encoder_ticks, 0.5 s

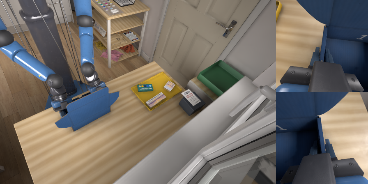R joints -25 -6 81 -33 -46 37, 486 -124 30, 63 -14 -76, 1 -98 19, 23. L joints -26 -5 81 -30 -46 37, 489 106 30, 62 10 -78, -1 -99 -14, 18. Torso joints 777. Base. Camera 953 -126 834, -41 45 -79, 60 79 14
1769,1978,2973,1677,1524,2467,23,1754,1990,2968,1710,1521,2473,18,777,0,0,2048

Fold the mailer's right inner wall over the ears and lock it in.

1767,1990,2925,1636,1551,2514,22,1747,1992,2949,1669,1538,2508,13,775,0,0,2048
